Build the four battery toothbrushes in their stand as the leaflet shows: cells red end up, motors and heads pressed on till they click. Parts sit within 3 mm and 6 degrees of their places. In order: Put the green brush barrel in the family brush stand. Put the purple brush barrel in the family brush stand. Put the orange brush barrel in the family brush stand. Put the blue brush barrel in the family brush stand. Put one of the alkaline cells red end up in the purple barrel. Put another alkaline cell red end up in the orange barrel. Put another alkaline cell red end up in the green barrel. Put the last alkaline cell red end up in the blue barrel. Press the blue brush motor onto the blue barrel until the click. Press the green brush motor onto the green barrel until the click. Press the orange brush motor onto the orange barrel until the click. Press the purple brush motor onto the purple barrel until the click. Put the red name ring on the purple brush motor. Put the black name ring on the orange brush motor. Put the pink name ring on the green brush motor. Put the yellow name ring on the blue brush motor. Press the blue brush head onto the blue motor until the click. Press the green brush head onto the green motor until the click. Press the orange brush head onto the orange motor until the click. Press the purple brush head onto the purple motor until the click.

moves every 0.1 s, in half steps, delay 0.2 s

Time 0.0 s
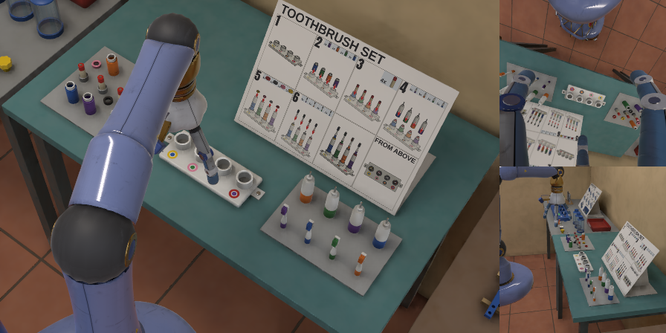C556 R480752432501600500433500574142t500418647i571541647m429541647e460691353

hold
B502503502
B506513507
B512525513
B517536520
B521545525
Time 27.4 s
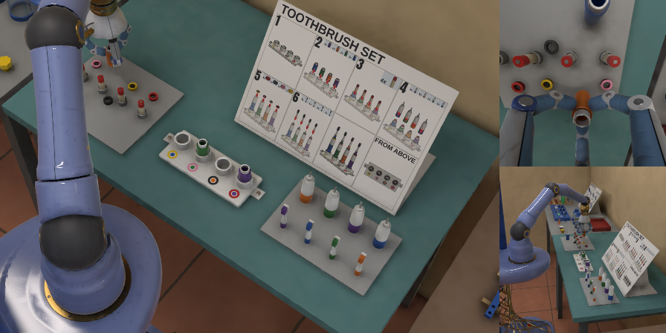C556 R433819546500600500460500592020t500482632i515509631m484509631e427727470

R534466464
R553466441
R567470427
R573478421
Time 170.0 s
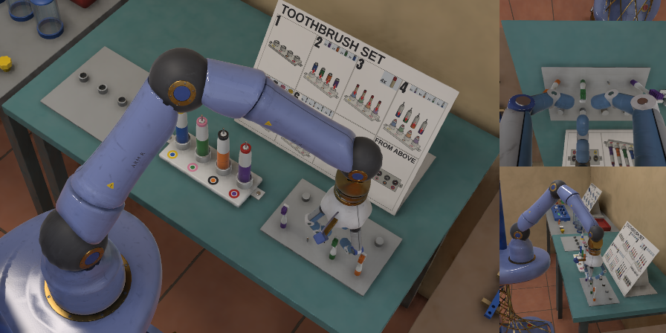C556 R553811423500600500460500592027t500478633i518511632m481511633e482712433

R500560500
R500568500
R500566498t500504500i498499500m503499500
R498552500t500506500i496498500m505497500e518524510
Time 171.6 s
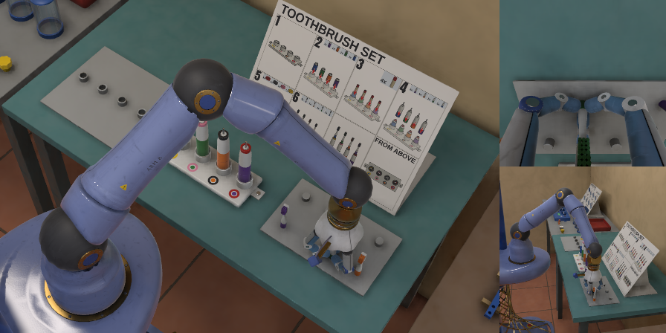C556 R553832423500600500460500592007t500489632i510506631m491506632e490720436

R500480500
R500468500
R500464500
R500474500i485490486
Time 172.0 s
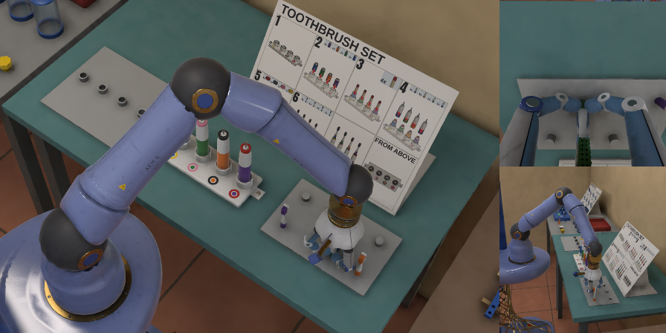C556 R553828423500600500460500592007t500489632i510506632m491506633e488718435

hold
hold
hold
R498482502
R494462506
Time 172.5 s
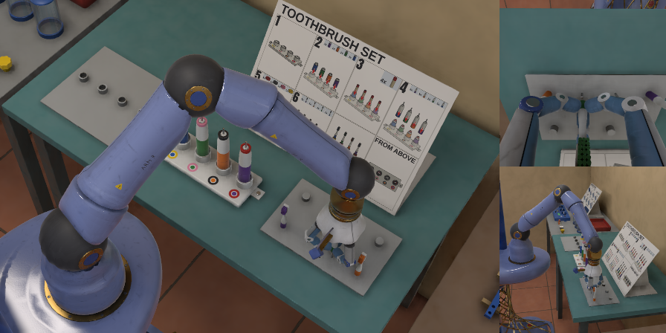C556 R553825423500600500460500592007t500489632i510506632m491506633e487717435

R480442518
R464430532500498500500
R450428547500496500500t500514490i483490485m518488484e430456503
R439434557t500515488i481488482m520487481e426458503
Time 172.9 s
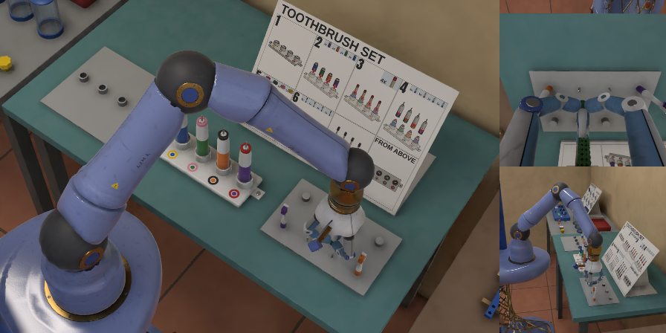C556 R550815426500600500460500591006t500489632i510506632m491506633e479710434

R433442563500498502500t500517487i480487480m522486479e426460497
R429450567500498502500t500518485i479487478m523485477e428464489
R427458569500498502500e434470485
R425462571500496502500e438474481
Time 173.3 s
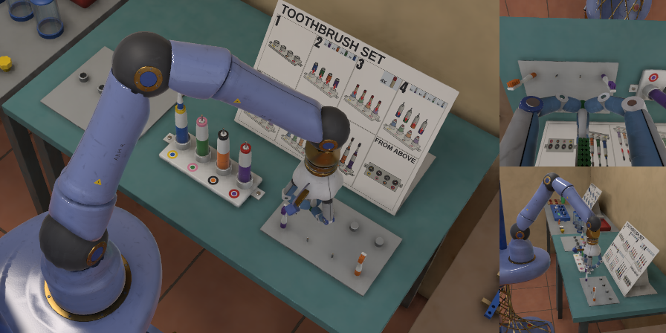C556 R537802438501600500458500591006t500489632i510506632m491506633e463702433

R423466571
R423470571500498502500
R423472571500498502500
R423476571500498502500
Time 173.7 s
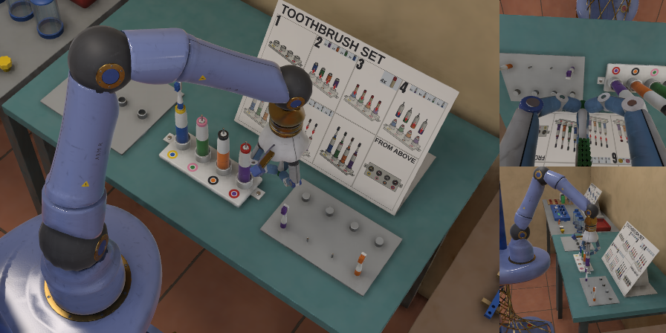C556 R521794452501600500456500590006t500489632i510506632m491506633e450696427

R421480573500498502500
R421484573500496502500
R423488571
R425492569500498502500
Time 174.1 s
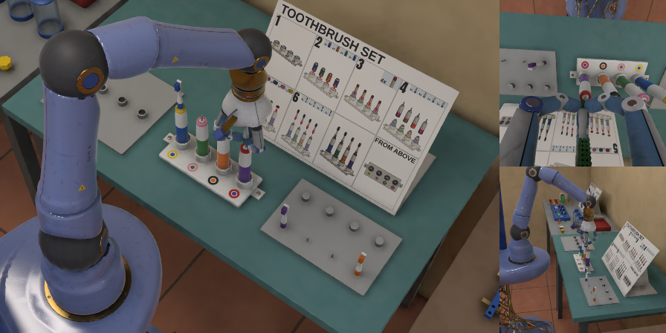C556 R504789468501600500455501589006t500489632i510506632m491506633e444694424

R435500561
R450508547502498502500
R472518526t500516487i480487481m521486480
R488522510t500513490i484490486m517488485e492504516
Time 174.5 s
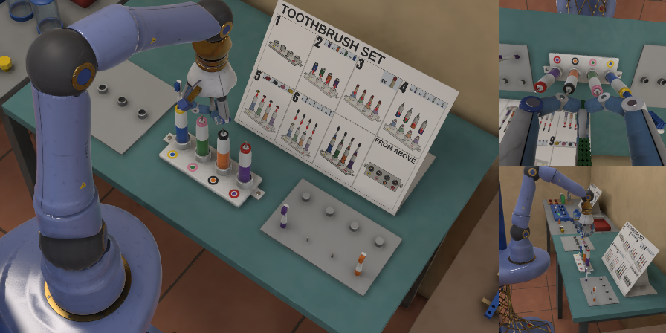C556 R489789481500600499453501588006t500489632i510506632m491506633e440695425

R498514502i485490486
hold
hold
hold
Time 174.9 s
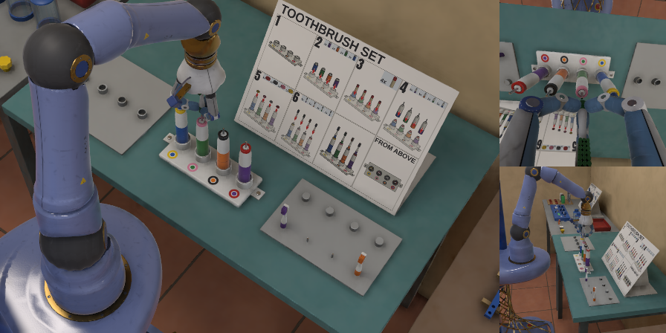C556 R487792484500600500453500588006t500489632i510506632m491505633e439695428

R500504498500496500500
R498510496500492500500
R500510498
R500506500
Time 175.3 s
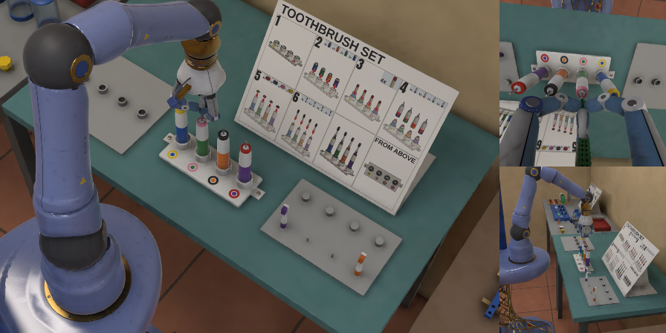C556 R487793484500600500451500587006t500489632i510506632m491505633e439695428

R500506500
R500508500
R500512500
R500516500
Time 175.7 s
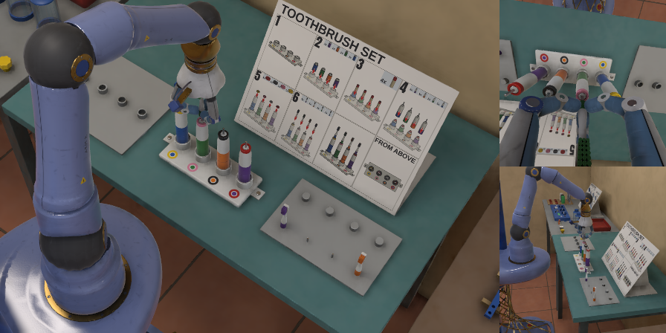C556 R487794483500600500450500586006t500489632i510506632m491505633e440695429

R500518498
R500520498t500515489i483488483m518487483
R500516500t500516487i481487481m520486480
R500516500t500518486i479486479m522485478
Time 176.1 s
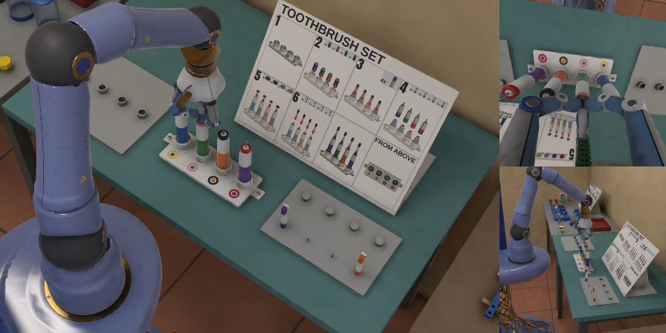C556 R487797483500600500450500586006t500489632i510506632m491506633e440696430

R500514500
hold
R500512500
R500510500
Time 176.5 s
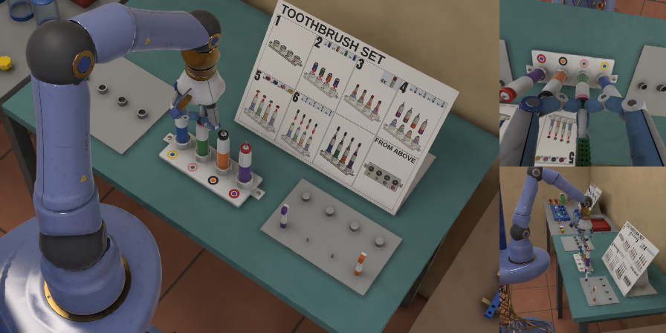C556 R487799483500600501450499586007t500489632i510506632m490506632e440696431

R500500500i479487479m524486477
R500490500
R500490500
Rt500515488i482489483m520488481
Rt500513490i484490486m518489484
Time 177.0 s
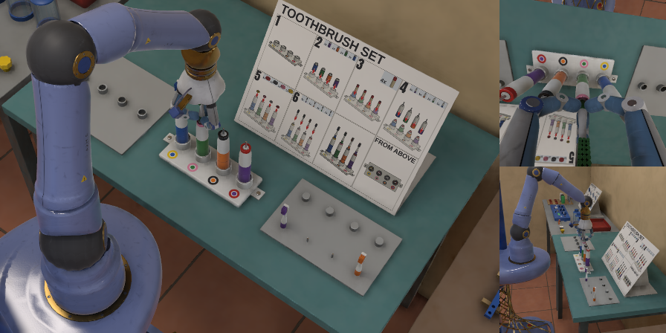C556 R487798483500600500450500586006t500489632i510506632m491506633e440696430

hold
Rt500510493i488493490m514492489
R500502500t500504498i495497497m505497497
R500506500t500499500i500501500m499500500
Ri501501500
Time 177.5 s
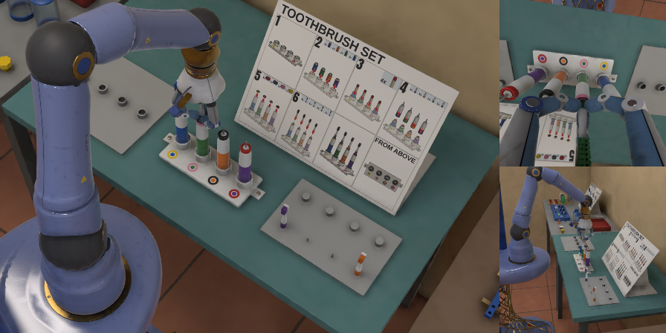C556 R487798483500600500450500586007t500488633i510506632m491506633e440696430

Rt500498500i502501500m499501500
Rt500498499i502501499m498501499
Rt500494499i505502499m494503499
Rt500492499i507503500m492504499
Rt500494500m494503500
